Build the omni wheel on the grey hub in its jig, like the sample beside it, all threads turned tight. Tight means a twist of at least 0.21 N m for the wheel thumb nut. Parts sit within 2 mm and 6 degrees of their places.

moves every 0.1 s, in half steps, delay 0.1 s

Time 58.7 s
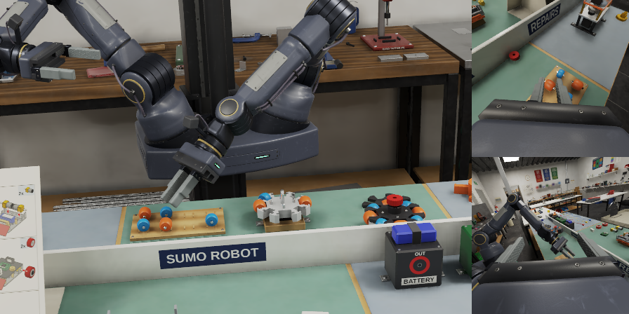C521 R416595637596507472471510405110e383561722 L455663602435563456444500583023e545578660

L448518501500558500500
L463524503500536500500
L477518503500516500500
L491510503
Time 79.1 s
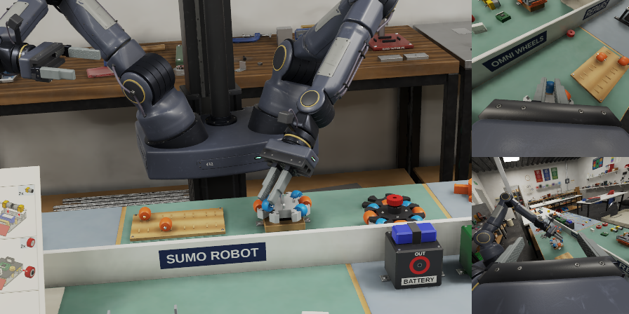C521 R416595637596507472471510405110e383561722 L507662596450564443425500566015e576574676

L501502501
hold
L500500503
L500504503
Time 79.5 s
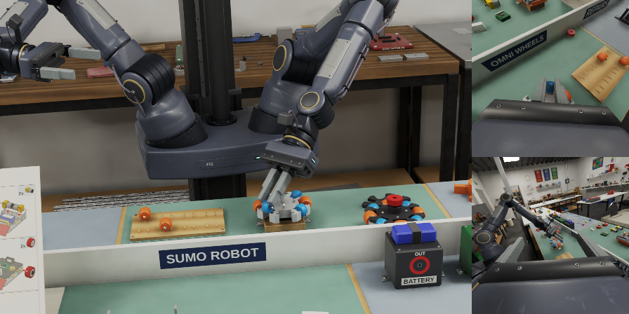C521 R416595637596507472471510405110e383561722 L507662596450564442425500566015e576574676

L500508503
L501510501
L501510501
L501510501
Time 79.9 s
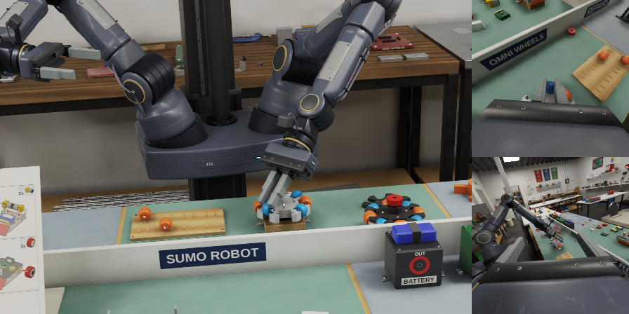C521 R416595637596507472471510405110e383561722 L507664596450564443425500566015e577577675

L501506501
hold
hold
L501500504500500500510
L501500504500500500505
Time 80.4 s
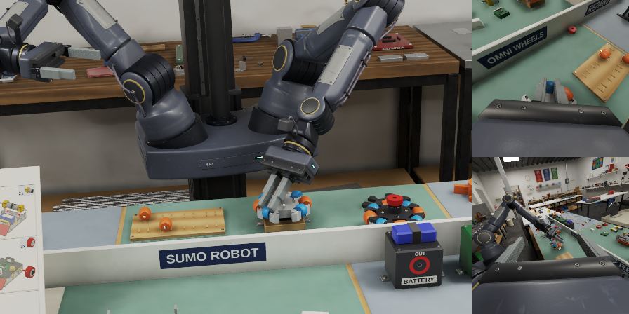C521 R416595637596507472471510405110e383561722 L507666596450564442425500566015e578578674

hold
hold
hold
hold
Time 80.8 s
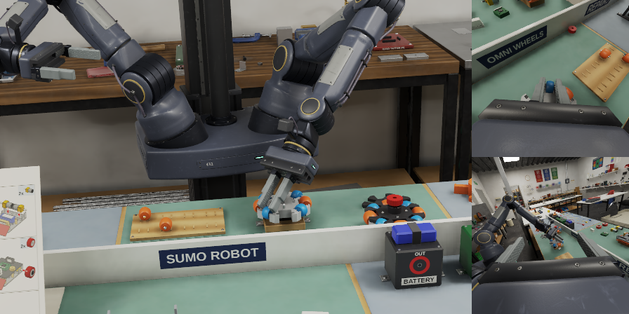C521 R416595637596507472471510405110e383561722 L507666596450564443425500566020e578578674

hold
L501488501
L499474501
L484470507500506500500
L463474514500514500513
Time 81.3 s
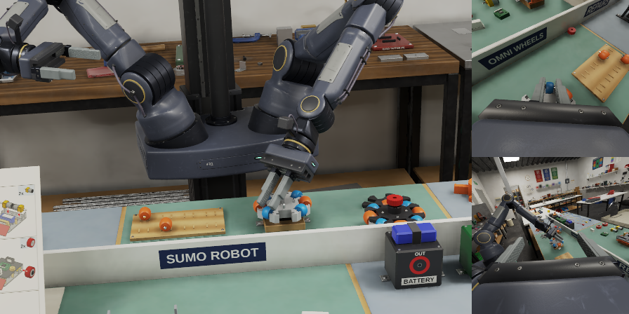C521 R416595637596507472471510405110e383561722 L507664596450564442425500566020e577575675

L433482521500524500500
L402486529499536501500
L382494534499544501500
L381498536499544501500
